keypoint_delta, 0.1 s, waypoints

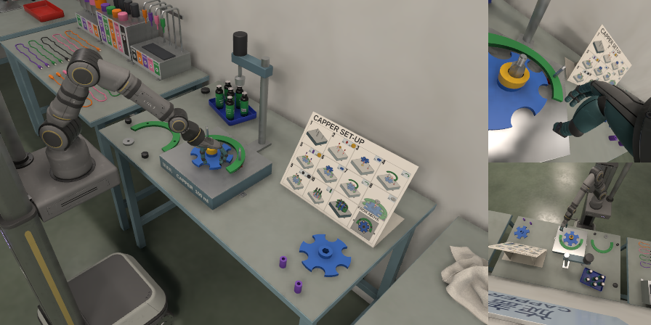R -101 936 1154, 0 100 1, 99 0 14, 43, tips 13 13 104, 20 68 105, 5 68 105. Base. Camera 1082, 1 63 77, 100 -1 0

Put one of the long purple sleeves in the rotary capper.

R506521432505500506498500493t500503500i500498500m500498500 B500500500
